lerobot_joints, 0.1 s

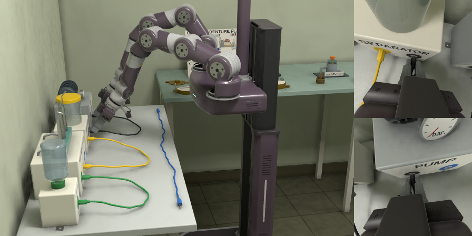R joints 14 34 58 65 -33 -15 22, 564 -281 62, 59 0 -80, 0 -100 -1, 14. L joints -37 69 2 83 75 -22 -44, 566 -86 62, 62 0 -79, 0 -100 0, 14. Torso joints 784. Base. Camera 430 1860 843, -11 -93 -36, -99 12 -2
{"right_j1.pos": 13.8, "right_j2.pos": 34.1, "right_j3.pos": 57.9, "right_j4.pos": 65.2, "right_j5.pos": -33.3, "right_j6.pos": -15.2, "right_j7.pos": 21.6, "right_grip.pos": 15, "left_j1.pos": -36.6, "left_j2.pos": 68.7, "left_j3.pos": 1.8, "left_j4.pos": 83.3, "left_j5.pos": 75.1, "left_j6.pos": -22.4, "left_j7.pos": -43.5, "left_grip.pos": 15, "t1.pos": 783.7, "forward.pos": 0.0, "left.pos": 0.0, "turn_left.pos": 0.0}

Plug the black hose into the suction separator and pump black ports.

{"right_j1.pos": 13.5, "right_j2.pos": 36.1, "right_j3.pos": 56.9, "right_j4.pos": 62.7, "right_j5.pos": -32.8, "right_j6.pos": -15.6, "right_j7.pos": 21.5, "right_grip.pos": 0, "left_j1.pos": -36.0, "left_j2.pos": 70.5, "left_j3.pos": 0.9, "left_j4.pos": 80.7, "left_j5.pos": 75.3, "left_j6.pos": -22.8, "left_j7.pos": -44.7, "left_grip.pos": 0, "t1.pos": 783.9, "forward.pos": 0.0, "left.pos": 0.0, "turn_left.pos": 0.0}
